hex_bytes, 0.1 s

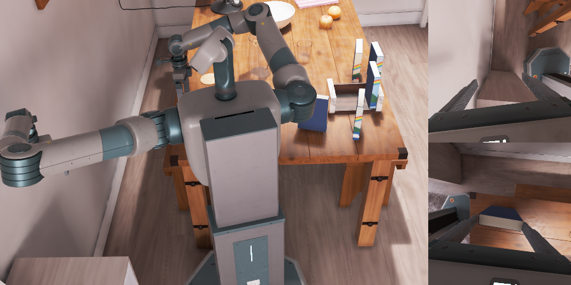R -236 1227 1636, 0 100 -9, 8 9 99, 128. L -707 1176 1182, 1 100 2, 98 -1 20, 128. Base. Camera 2169, -6 67 74, 100 9 0

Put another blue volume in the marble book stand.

7FD8018587BC7F9800000800800800800800800000800800800
